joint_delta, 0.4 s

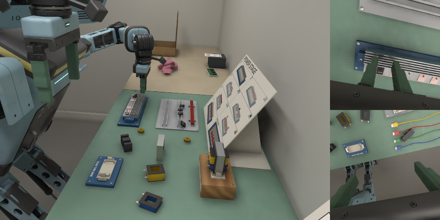R joints 34 126 30 106 -44 107 -149, 339 -382 343, 0 0 -100, 0 -100 0, 110. L joints 135 66 -96 129 -81 92 -118, 395 284 78, 0 0 -100, -2 -100 0, 28. Torso joints 363. Base. Camera 557 -830 523, -5 90 -44, 100 7 5

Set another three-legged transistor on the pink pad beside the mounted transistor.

R499500500501500499500500 L476389487300483481370500
